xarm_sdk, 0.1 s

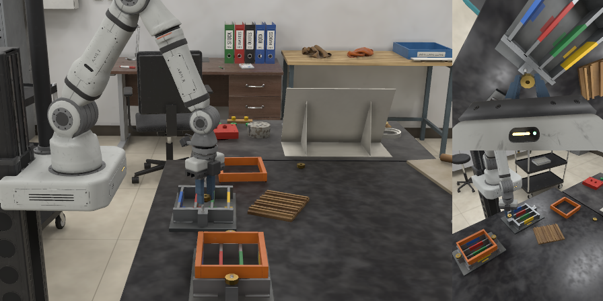R 446 -106 97, 0 0 -100, 66 75 0, 29. Base. Camera 543 -1612 719, -3 95 -31, 100 3 1
arm.set_servo_cartesian([445.6, -105.9, 96.7, 180.0, 0.3, 139.0])
arm.set_gripper_position(221)
base.move(0.0, 0.0, 0.0)

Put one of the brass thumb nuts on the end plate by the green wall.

arm.set_servo_cartesian([438.3, -104.1, 93.5, 180.1, 0.2, 139.1])
arm.set_gripper_position(3)
